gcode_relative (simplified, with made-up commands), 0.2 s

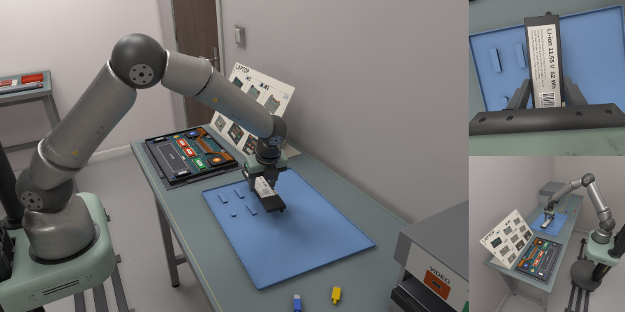R 581 -37 65, 5 34 -94, 99 -14 0, 55. Base. Camera 166 -793 648, 35 80 -49, 90 -43 -5

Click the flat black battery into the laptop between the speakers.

G91 G1 X-19.4 Y45.8 Z18.4 A0.0 B-0.1 C0.9 S44.8
